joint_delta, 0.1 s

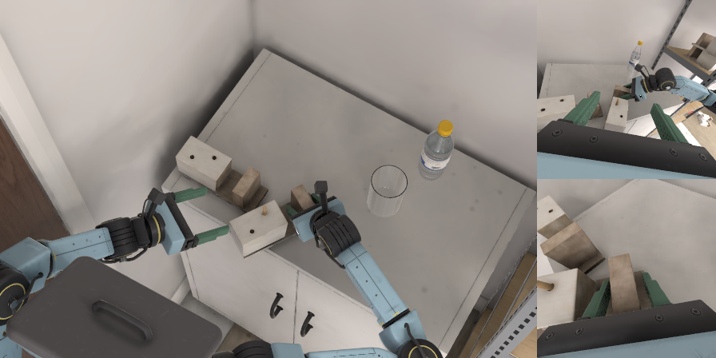R joints -33 69 33 123 -111 53 -173, 416 -430 43, 69 18 -70, 25 -97 0, 54. L joints 150 -11 -134 109 -54 -27 -152, 363 -223 241, 23 -90 -37, -96 -27 6, 88. Torso joints 252. Camera -344 -195 1904, 41 -8 -91, -22 -97 -1

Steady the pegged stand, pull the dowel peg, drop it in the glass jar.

R500499506503504506501500 L505500501501504497498500
